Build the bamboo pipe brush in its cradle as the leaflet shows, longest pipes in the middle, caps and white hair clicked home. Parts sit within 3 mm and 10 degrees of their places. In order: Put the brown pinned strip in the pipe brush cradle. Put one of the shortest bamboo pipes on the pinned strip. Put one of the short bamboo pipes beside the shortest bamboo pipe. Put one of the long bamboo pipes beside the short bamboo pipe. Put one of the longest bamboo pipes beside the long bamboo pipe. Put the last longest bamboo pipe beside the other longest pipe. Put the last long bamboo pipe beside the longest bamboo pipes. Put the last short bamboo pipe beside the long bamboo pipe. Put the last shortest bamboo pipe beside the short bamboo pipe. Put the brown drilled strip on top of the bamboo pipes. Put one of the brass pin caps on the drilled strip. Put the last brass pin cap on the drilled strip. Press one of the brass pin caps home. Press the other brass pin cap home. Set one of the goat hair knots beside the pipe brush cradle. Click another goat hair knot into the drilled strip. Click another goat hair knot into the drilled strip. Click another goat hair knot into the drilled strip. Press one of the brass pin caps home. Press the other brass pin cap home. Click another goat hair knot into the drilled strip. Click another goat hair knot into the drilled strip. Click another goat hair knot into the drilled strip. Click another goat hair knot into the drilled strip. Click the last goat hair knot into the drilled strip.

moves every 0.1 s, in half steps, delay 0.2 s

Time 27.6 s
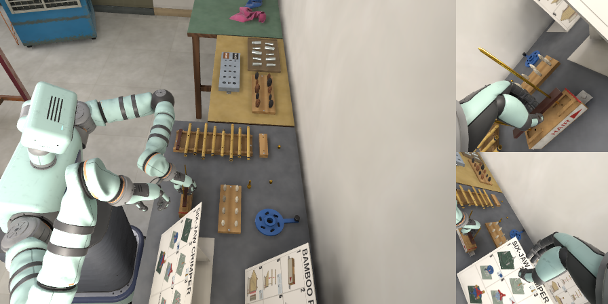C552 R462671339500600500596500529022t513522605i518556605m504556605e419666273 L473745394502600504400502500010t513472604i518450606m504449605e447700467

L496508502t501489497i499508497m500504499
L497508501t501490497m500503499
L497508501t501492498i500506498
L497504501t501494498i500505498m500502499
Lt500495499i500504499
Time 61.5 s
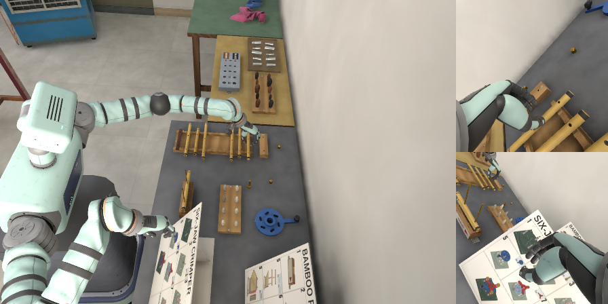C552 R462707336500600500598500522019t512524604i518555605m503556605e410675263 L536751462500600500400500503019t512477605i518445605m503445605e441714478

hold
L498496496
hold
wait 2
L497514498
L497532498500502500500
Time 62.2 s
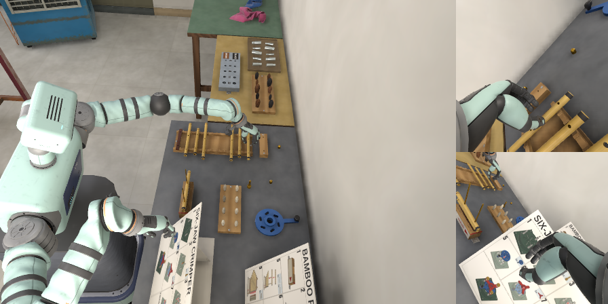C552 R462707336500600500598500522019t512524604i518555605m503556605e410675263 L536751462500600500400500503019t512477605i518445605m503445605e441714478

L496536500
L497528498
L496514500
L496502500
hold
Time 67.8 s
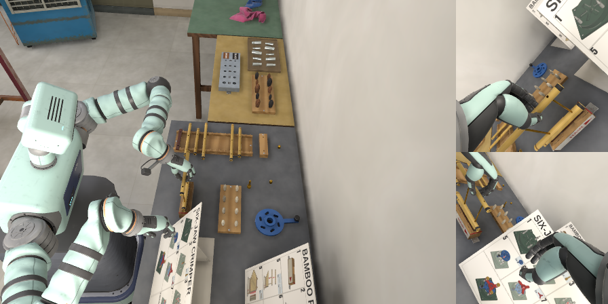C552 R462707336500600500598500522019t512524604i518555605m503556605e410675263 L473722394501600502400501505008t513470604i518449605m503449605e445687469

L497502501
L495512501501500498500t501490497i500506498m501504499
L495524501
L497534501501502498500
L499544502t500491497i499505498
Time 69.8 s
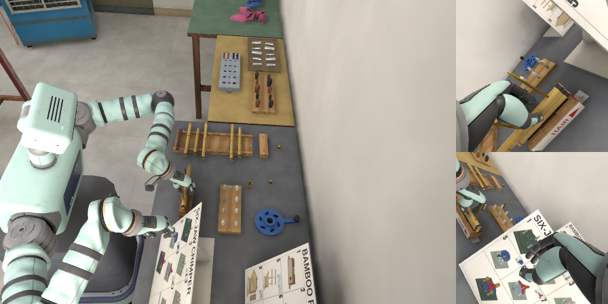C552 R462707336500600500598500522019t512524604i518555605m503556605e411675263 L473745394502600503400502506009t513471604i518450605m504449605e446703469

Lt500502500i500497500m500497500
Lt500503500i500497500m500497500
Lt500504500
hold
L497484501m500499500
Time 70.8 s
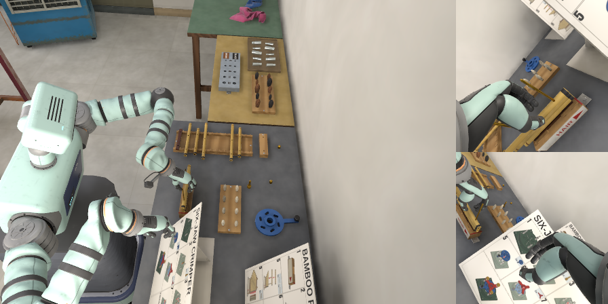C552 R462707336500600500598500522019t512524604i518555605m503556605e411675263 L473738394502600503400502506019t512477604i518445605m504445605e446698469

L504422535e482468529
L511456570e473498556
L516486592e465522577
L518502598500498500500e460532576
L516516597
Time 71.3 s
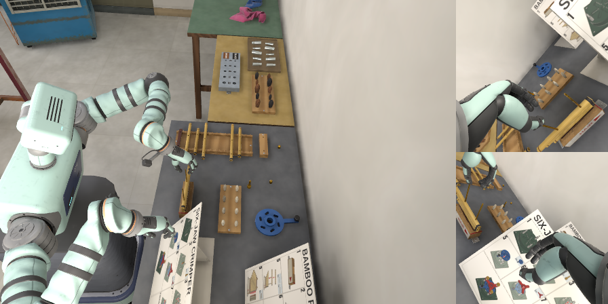C552 R462707336500600500598500522019t512524604i518555605m503556605e411675263 L475718402502600503400502506019t512477604i518445605m504445605e441686476

L515530591
L513542586500498500500
L514550581
L515556579499498502500
L513556578
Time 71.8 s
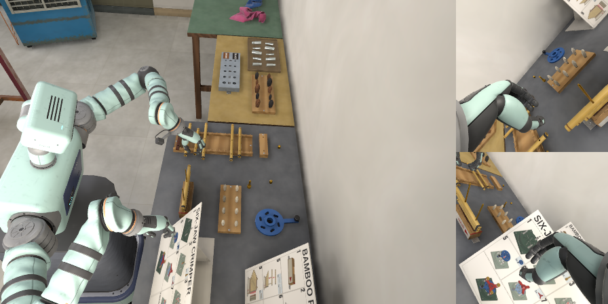C552 R462707336500600500598500522019t512524604i518555605m503556605e410675263 L480724427502600502400502505019t512477604i518445605m504445605e428696496

L513556578500496500500
L513556578500496500500
L512554576
L513550571498498499500
L508540559
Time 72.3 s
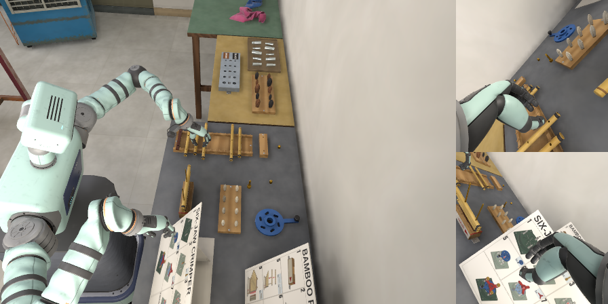C552 R462707337500600500598500522019t512524604i518555605m503556605e410675263 L484740449500600501400500503019t512477604i518445605m504445605e414704508

L505528541500498500500
L503516525
hold
L499498502500500500500
L498496499
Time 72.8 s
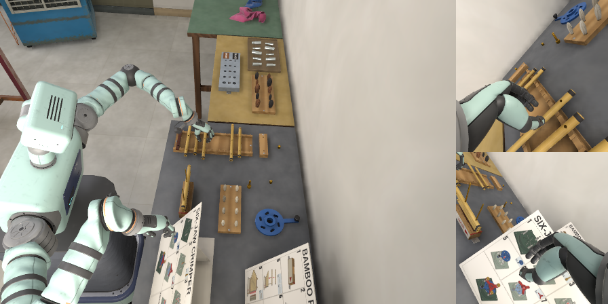C552 R462707337500600500598500522019t512524604i518555605m503556605e410675263 L487751463500600500400500501019t512477604i518445605m504445605e406706512

hold
hold
hold
L498496496
hold
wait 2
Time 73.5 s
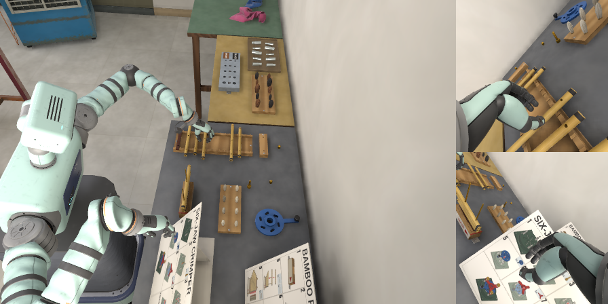C552 R462707337500600500598500522019t512524604i518555605m503556605e411675263 L487751463500600500400500501019t512477604i518445605m504445605e406706512

L498514499
L498532499
L498536499499500502500
L498528499
L498516499
hold
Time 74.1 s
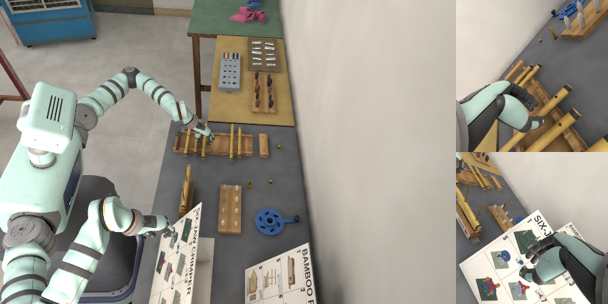C552 R462707337500600500598500522019t512524604i518555605m503556605e411675263 L487757463500600500400500501019t512477604i518445605m504445605e407709512

hold
hold
L497496501t500495500i500504500m500505500
hold
Lt500495500i500504500
Lt501493498i500504499m500502499
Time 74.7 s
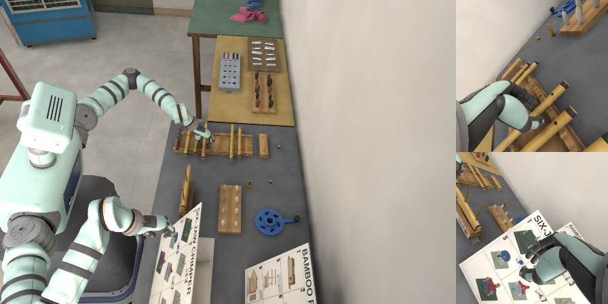C552 R462707337500600500598500522019t512524604i518555605m503556605e411675263 L487759463499600500400499501018t513476604i518446605m504445605e407710512

Lt502483493i499510496m500505497
Lt503475489i499516493m500508496
L498484499t502478491i499514494
L497460498t502478491i499515494
L496436488
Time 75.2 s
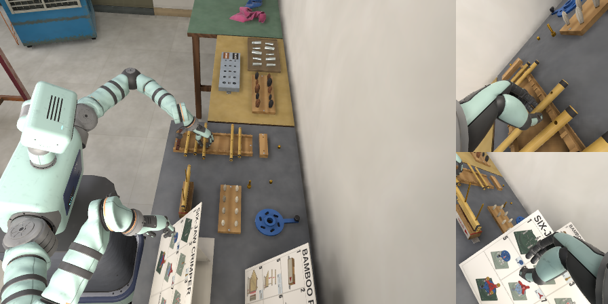C552 R462707337500600500598500522019t512524604i518555605m503556605e411675263 L487759463499600500400499502008t513470603i517450605m503449604e407710512

L493418470t502480491i500514494
L489410453500502500500t502483493i501512496m501506498
L487410441t501485494i501511496m501505498
L486412435t501487495
L485414432502502501500t501488496i500510497m500505498
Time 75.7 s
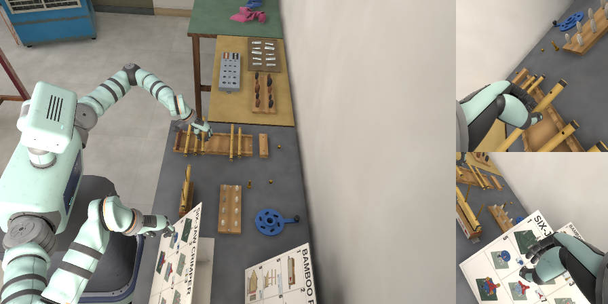C552 R462707337500600500598500522019t512524604i518555605m503556605e411675263 L486744458500600500400500502007t513470604i516450605m503450604e410703510

L484418427t501489496i500509497
L483428421i500508497m500504498
L479444412t501490496i499507497
L478464402
L477482397t501488495i499508497
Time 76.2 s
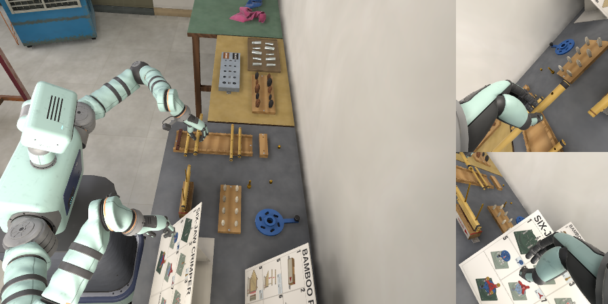C552 R462707337500600500598500522019t512524604i518555605m503556605e411675263 L482722440499600500400499503008t513470604i518450605m504449605e422694501

L478496395t502483494i499511496m500506498
L478502398t502479492i499513495
L478502402t502478491i499514494m500507497e548490422
L480506418i500515494m500508497
L486510442t502481492i500514495
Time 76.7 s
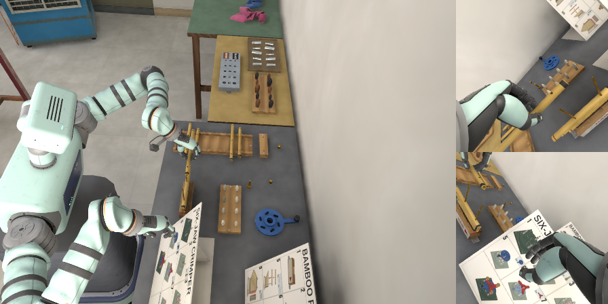C552 R462707336500600500598500522019t512524604i518555605m503556605e411675263 L476716410499600501400499503008t513470604i517450605m504449605e438686482

L491508469t502483493i501513495m500507497
Lt502484494i500510496m500506497
L497498501t501487496i500509497m500505498
L496498502t501489496i499507497m500504498
Lt501490497i499507498
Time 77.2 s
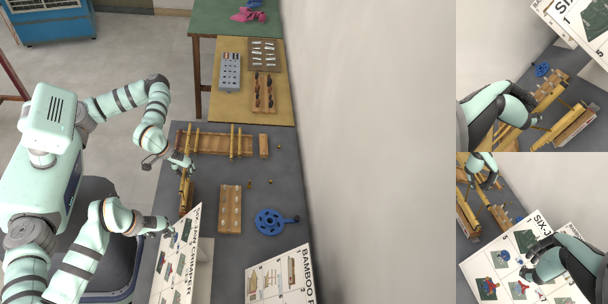C552 R462707336500600500598500522019t512524604i518555605m503556605e411675263 L473719395499600501400499503008t512470604i518450605m503450605e443685470

L499500502499500497500t501491497i500506498m501503499
L498504503501500494500
L496508502502500492500t501490497
L496508502
L497506501m500504498
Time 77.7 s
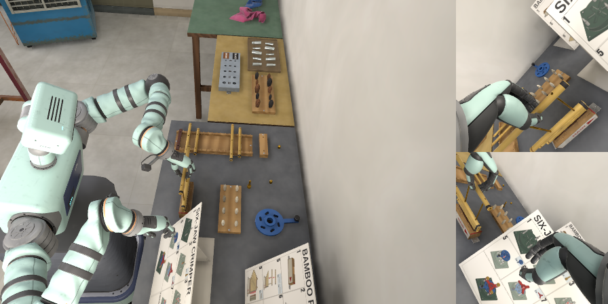C552 R462707336500600500598500522019t512524604i518555605m503556605e411675263 L473720396501600501400501503009t512471604i518450605m504449605e443685471

L497506501
L497504501
hold
hold
hold
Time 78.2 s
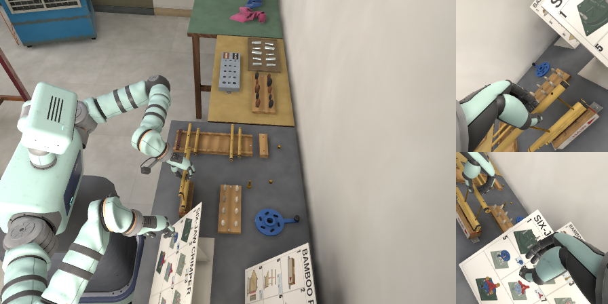C552 R462707336500600500598500522019t512524604i518555605m503556605e411675263 L473722396503600502400503503009t512471604i518450605m504449605e444686471

hold
hold
L498498503
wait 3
L499508502500498500500
L499520502502498501500
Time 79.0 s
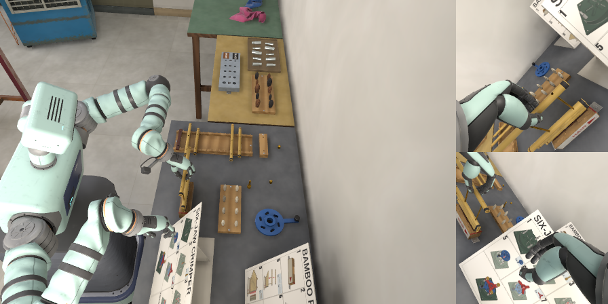C552 R462707336500600500598500522019t512524604i518555605m503556605e411675263 L473722396503600501400503503009t512471604i518450605m504449605e444687471

L497534501
L497546501
L497552501e506548501
L497554501
L496544502
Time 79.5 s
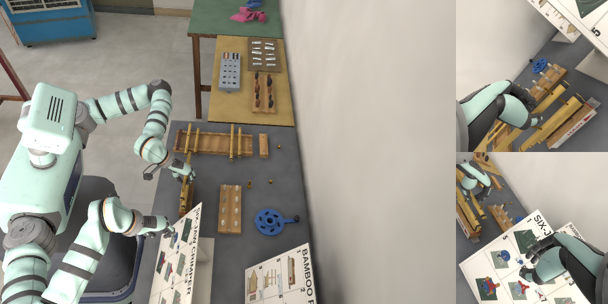C552 R462707336500600500598500522019t512524604i518555605m503556605e411675263 L473732396502600502400502502009t512471604i518450605m504449605e445691470

L496532502
L497516501
hold
hold
hold
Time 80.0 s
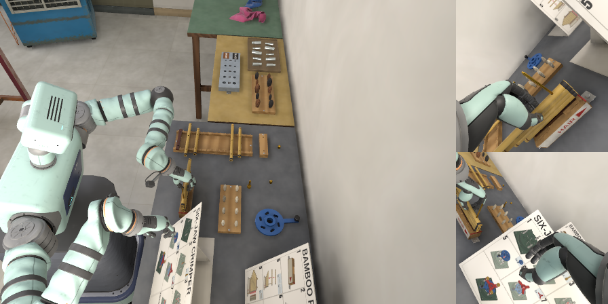C552 R462707336500600500598500522019t512524604i518555605m503556605e410675263 L473741396503600502400502502009t513471604i518450605m504449605e445699471

Lt501494498i499503499m500502499
L499496502t499500500i500501500m500501500
Lt500501500i500499500m500499500
Lt500502500i500498500m500498500
Lt500502500i500497500m500497500
Lt500503500i500497500m500497500
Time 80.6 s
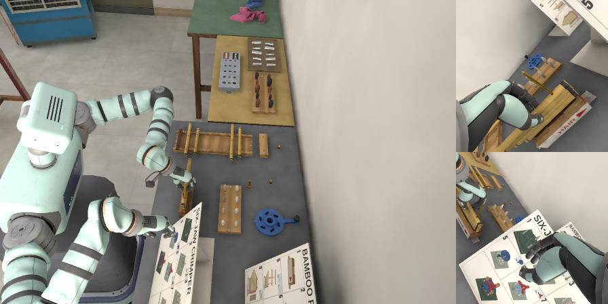C552 R462707336500600500598500522019t512524604i518555605m503556605e410675263 L473741396503600502400502502011t512473604i518449605m504449605e445699471

hold
Li500498500
L497484501m500499500
L497464501
L497440501
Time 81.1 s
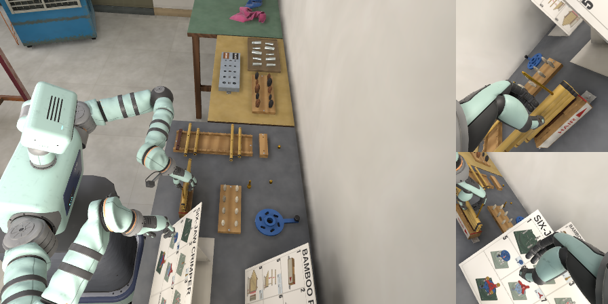C552 R462707336500600500598500522019t512524604i518555605m503556605e410675263 L473741396503600502400502502018t512476604i518446605m504445605e445699471

L497416501t500501500
L504410512
L518418532e485470521
L534442556e481498538
L546474575e478520552
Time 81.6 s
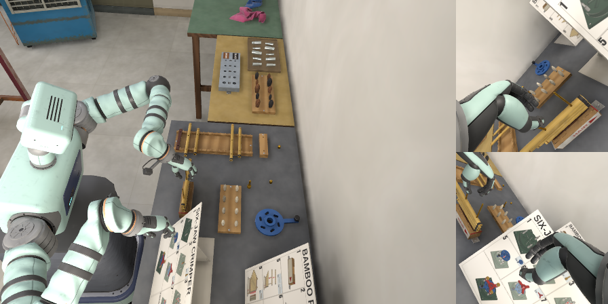C552 R462707336500600500598500522019t512524604i518555605m503556605e410675263 L474722398503600502400503502019t512476604i518445605m504445605e444687471

L551500585e475536555
L553514586499498497500e475546553
L550526582e475550548
L547538580500500496500
L546546578499500495500
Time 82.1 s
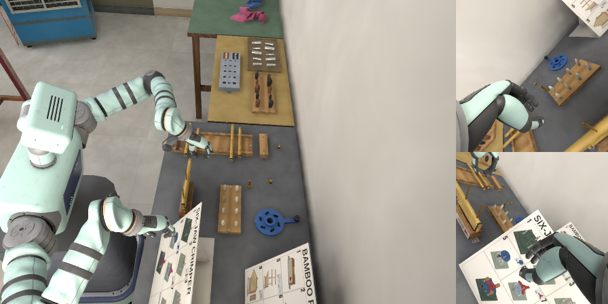C552 R462707336500600500598500522019t512524604i518555605m503556605e410675263 L487719416503600502400503502019t512477604i518445605m504445605e437692485

R497496501 L546548575499500495500
L542550573500500493500
L542550573
L544550574499500495500
L544552574500500493500
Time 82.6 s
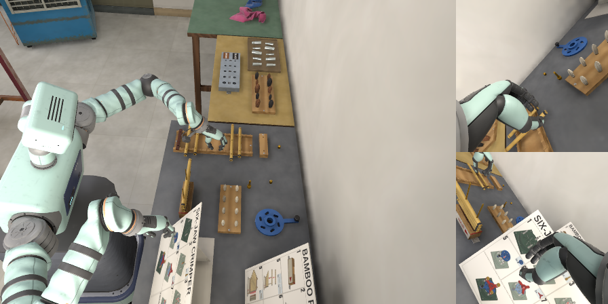C552 R462707337500600500598500522019t512524604i518555605m503556605e410675263 L502733439507600501400507502019t512477604i518445605m504445605e429705496

L542550570500500493500
L539548566499500495500
L534538556
L524526538500500496500
L514514520
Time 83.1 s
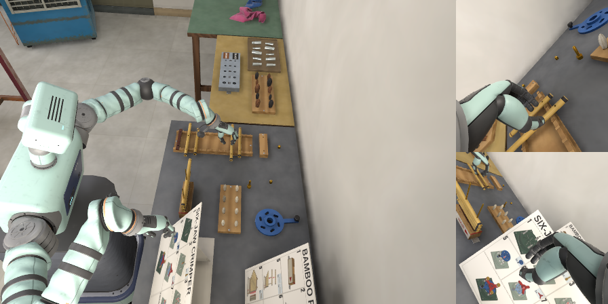C552 R462707337500600500598500522019t512524604i518555605m503556605e410675263 L513746457511599500401511502019t512477604i518445605m504445605e424714500

L505504508
hold
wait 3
L497496498
L498496496
hold
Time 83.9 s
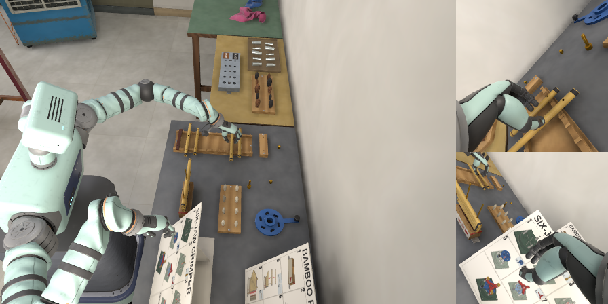C552 R462707337500600500598500522019t512524604i518555605m503556605e410675263 L517751463513599500401513502019t512477604i518445605m504445605e423716500

hold
hold
L498514499500502500500
L499532497
L499536497498502499500
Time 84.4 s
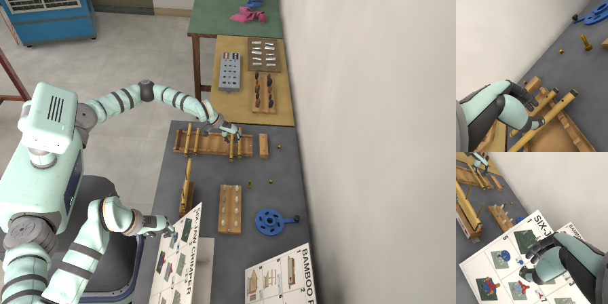C552 R462707337500600500598500522019t512524604i518555605m503556605e410675263 L517751462513599500401513503019t512477604i518445605m504445605e424716500

L498530496
L497514498
L498502499
hold
hold
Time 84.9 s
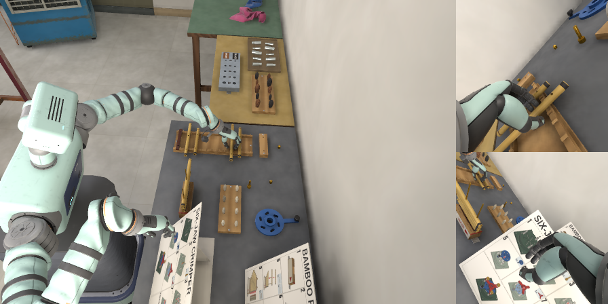C552 R462707337500600500598500522019t512524604i518555605m503556605e410675263 L517759461513599499401513504019t512477604i518445605m504445605e423720499

L497496501t501497500i500502500m500502500
Lt501495500i500504500m500505500
Li500504500
Li500502500m500501500
Lt501487496i499508497m500504498
Lt502477490i499515494m500507496
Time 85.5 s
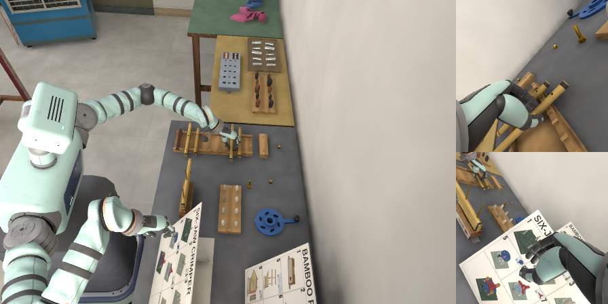C552 R462707337500600500598500522019t512524604i518555605m503556605e410675263 L517759462513599499401513504012t513473604i518448605m504448605e423720499

L498492499t503474488i499517493m500509496
L498474499t503477489
L495452497t503478490
L485430482t502480491i498515494m500508497
L474418463t502482492i498513495m500507497
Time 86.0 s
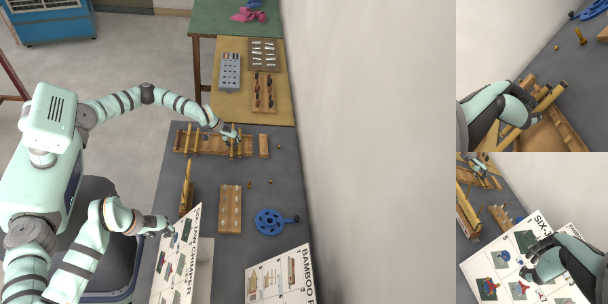C552 R462707337500600500598500522019t512524604i518555605m503556605e410675263 L517755461513599499401513504007t513469603i518450605m504449605e423719499

L464418448t502484494i499511496m500506498
L459424437t501486495i500510496m500505498
L456426433t501488496i501509497m500504499
L456426433t501489496
L456426433t501489496i500508497
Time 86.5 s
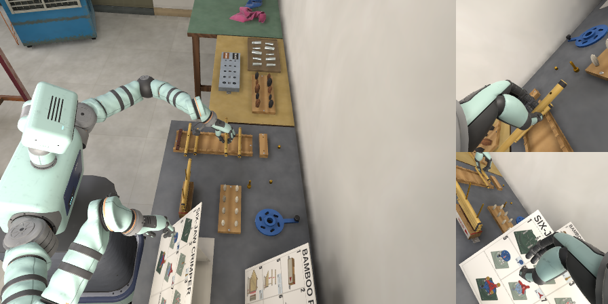C552 R462707337500600500598500522019t512524604i518555605m503556605e410675263 L509735449513599499401514504008t513470604i517450605m503450605e425711500

L455428432t501490496i499507497m501503498
L449438426i499507498
L446454420t501488496i500508497m500504498
L443472416t501483494i500511496m500505498
L442486415t502480492i499513495m500507498
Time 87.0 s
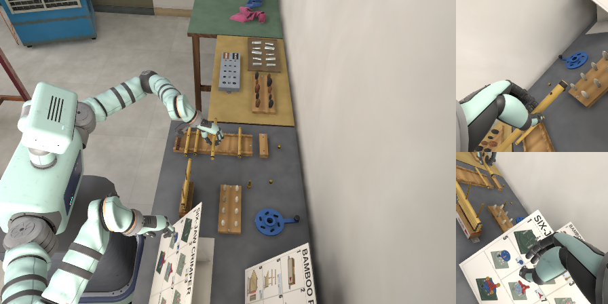C552 R462707337500600500598500522019t512524604i518555605m503556605e411675263 L496718430513599499401513504009t513471604i517450605m504449604e430700495

L440494414m500507497
L440500414
L443502416t502482493i500512495
L448504424t502483494i500511496m501505498
L459508444t501484494
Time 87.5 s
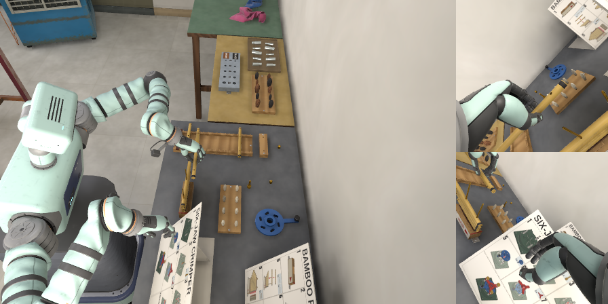C552 R462707336500600500598500522019t512524604i518555605m503556605e411675263 L482716409513599499401513504008t513470604i517450605m503450605e439691482

L473510464t501485495i499509497
L486504484t501487495m500504498
Lt501488496i500508497
Lt501489496
Li500507498
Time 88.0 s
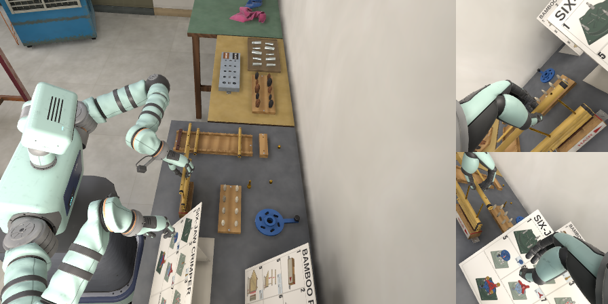C552 R462707336500600500598500522019t512524604i518555605m503556605e411675263 L473719395513599499401513504008t512471604i517450605m504450605e443686471

hold
Lt501487495i499508497
hold
L498498503i500509497
Lt501486495i500509496m500505498
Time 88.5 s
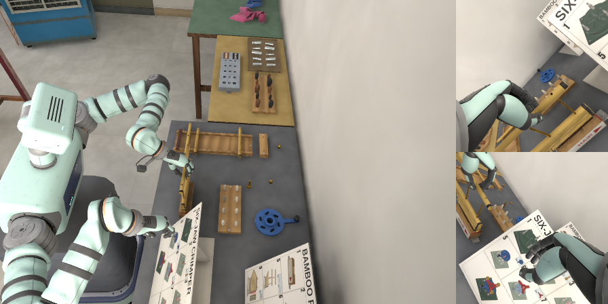C552 R462707336500600500598500522019t512524604i518555605m503556605e410675263 L473718395513599499401513504008t512471604i517450605m504449605e443686471

Lt502484494i500510496
hold
Lt502483494i499511496m500506498
L497500501502498504500
L498506499506496509500
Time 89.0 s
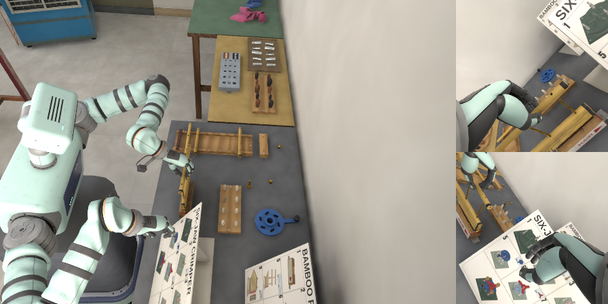C552 R462707336500600500598500522019t512524604i518555605m503556605e410675263 L473719396513599499401513504008t512471604i518450605m503449605e443686472

L498508499505496508500t502484494
L498508499502498504500t501486495i500510497m501505498
L497506501t501487496i500509497
L498506503t501488496i500508497m500504498
L498504503t501489496i499507497
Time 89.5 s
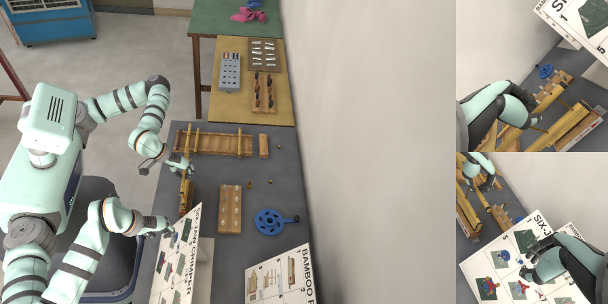C552 R462707336500600500598500522019t512524604i518555605m503556605e411675263 L473721395508600503400508502008t512470604i518450605m504449605e444685470

L497500501t501490497i499506498m500503499
Lt501491497i499505498
Lt501490497i500506498
Lm500504498
L499502502
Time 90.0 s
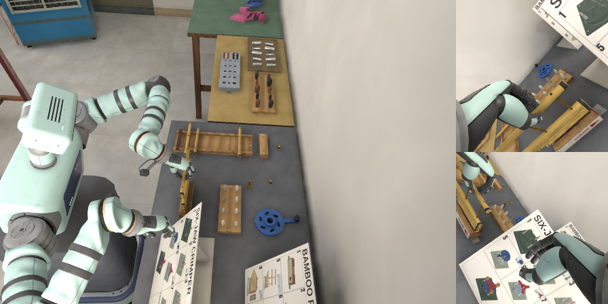C552 R462707336500600500598500522019t512524604i518555605m503556605e410675263 L473722395508600503400508502009t512471604i517450605m504449605e444686470

L499510502
L497522501502502501500
L497532501
L497540501
L496546502e505546503
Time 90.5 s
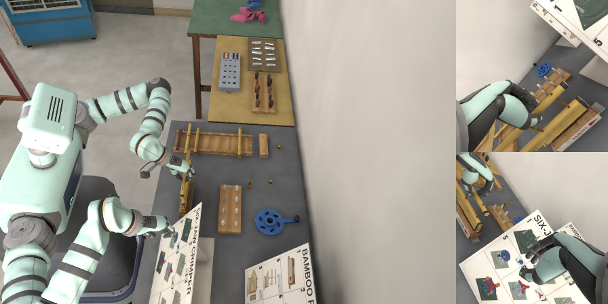C552 R462707336500600500598500522019t512524604i518555605m503556605e410675263 L473726395507600503400507503009t512471604i518450605m503449605e445688470

L496542502
L497532501t501489497i499507498
L497518501
L497506501
hold
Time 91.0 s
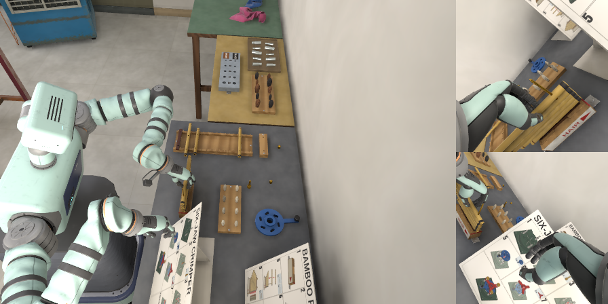C552 R462707336500600500598500522019t512524604i518555605m503556605e410675263 L473737395507600503400507503009t512471604i518450605m503450605e446697470

Lt501491497i500505498m500503499
Lt501493497i500504498m500502499
Lt501494498i500504499
hold
Lt500497500i500502500m500501500
Lt500499500i500500499m500501500
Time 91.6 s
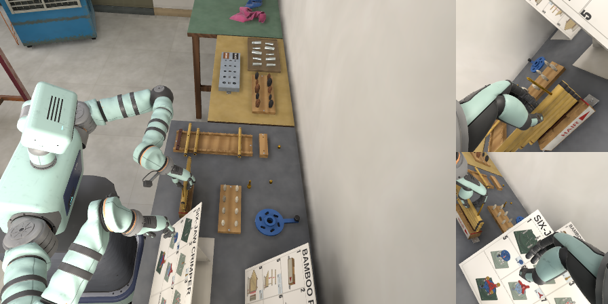C552 R462707336500600500598500522019t512524604i518555605m503556605e410675263 L473738395507600503400507503009t512471604i518450605m503449605e446698470

Lt500501500i500499500m500499500
Lt500501500i500498500m500498500
Lt500502500i500498500m500497500
Lt500503500i500497500m500497500
hold
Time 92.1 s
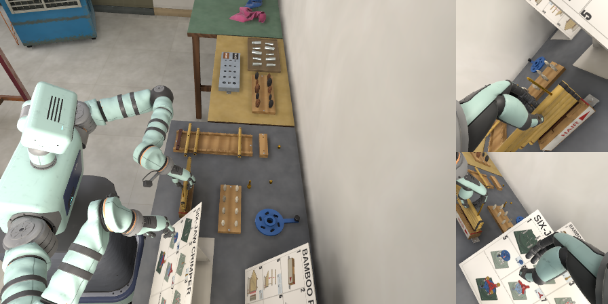C552 R462707336500600500598500522019t512524604i518555605m503556605e410675263 L473738395507600503400507503012t512473605i518448605m503448605e446698470

hold
Li500499500
hold
L499486502t501501500
L499464502
L498440503
